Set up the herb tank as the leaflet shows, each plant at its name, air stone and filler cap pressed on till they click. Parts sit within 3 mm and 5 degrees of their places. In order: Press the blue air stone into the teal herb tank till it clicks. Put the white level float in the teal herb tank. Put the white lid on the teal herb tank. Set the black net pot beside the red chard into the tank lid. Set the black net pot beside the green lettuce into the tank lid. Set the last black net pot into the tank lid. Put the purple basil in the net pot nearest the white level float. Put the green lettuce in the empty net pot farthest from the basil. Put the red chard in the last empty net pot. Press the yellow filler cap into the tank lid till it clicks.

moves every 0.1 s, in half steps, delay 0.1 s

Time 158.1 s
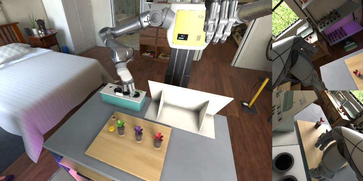C537 R491623416499600501547501412063t512512634i526590635m507591635r489543571e446570519 L556522359500600500520500598104t509510633i525388635m506387635r489387631e646500398

R532494391498470499500i500501500
R533496389498472499500
R534500390498472499500m500501500
R532506391497472501500
R532512391497472501500t500499500
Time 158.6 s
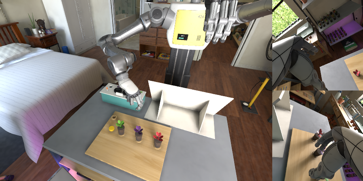C537 R499622387500600501569500427064t512511634i526591635m507591635r489543571e453574487 L556522360500600500520500598104t509510633i525388635m506387635r489387631e646500398

R531526400499472502500
R528538412499474502500
R519546444497482501500
R509544477497490501500
R501528498
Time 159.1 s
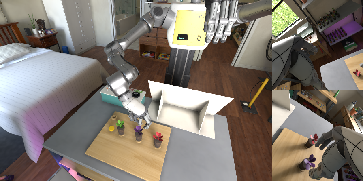C537 R506630362501600501584500446065t512510634i526591635m507591635r489543571e469576460 L556522359500600500520500598104t509510633i525388635m506387635r489387631e646500398

R500510504499498502500
hold
hold
hold
hold
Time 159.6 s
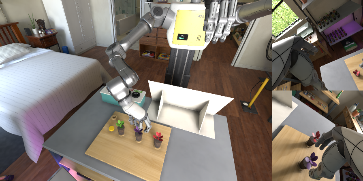C537 R505634362500600500585500448065t512510634i526591635m507591635r489543571e470577459 L556522360500600500520500598104t509510633i525388635m506387635r489387631e646500398

R502498501
R502498501
hold
hold
hold
R503516502
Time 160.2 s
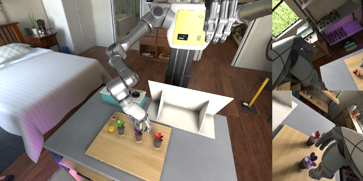C537 R505634362500600500585500448065t512510634i526591635m507591635r489543571e471577459 L556522360500600500520500598104t509510633i525388635m506387635r489387631e646500398

R503536502t500502500i500499500m500498500
R503550502t500505500i499498500
R503552502t500502500m500499500
R503546502t500503500i500498500m500498500
R503534502t500499500m500499500
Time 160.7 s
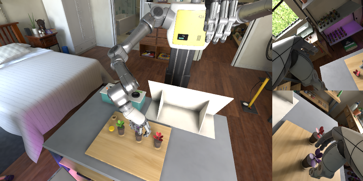C537 R506644361500600501585500448060t512513634i525590635m507590635r489543571e474581458 L556522360500600500520500598104t509510633i525388635m506387635r489387631e646500398

R501516503
R502504504t500499500
hold
Rt500502500i500498500m500498500
Rt501505500i500495500m500495500
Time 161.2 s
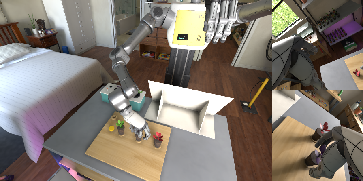C537 R506649362500600500585500448060t512513634i526588635m507589635r489543571e475583458 L556522360500600500520500598104t509510633i525388635m506387635r489387631e646500398

Ri500495500m500495500
Rt501504500i500495500m500495500
Rt501504500i500495500m500495500
Ri500495500m500495500
Rt501504500i500495500m500495500
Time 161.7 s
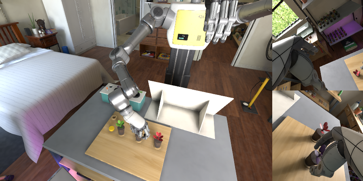C537 R506649361500600500585500448047t513519634i526581635m507582635r489543571e475583458 L556522360500600500520500598104t509510633i525388635m506387635r489387631e646500398

Rt501504500i500495500m500495500
Ri500495500m500495500
Rt501504500i500495500m500495500
Rt500499500i500498500m500500499
Rt500505499i499498499m500497498
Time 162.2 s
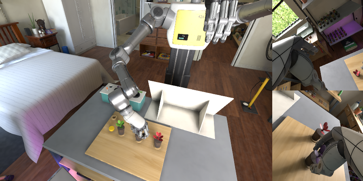C537 R506649361500600500585500448036t514522634i526574636m507575636r489543571e475583458 L556522360500600500520500598104t509510633i525388635m506387635r489387631e646500398

Rt501512498i499495499m500494498r500500497
Rt501517497i499493498m500492498
R503494502t501515497r500500497
R503474502t501514497i499491498m500491497r500500497
R502450504t501514497r500500497
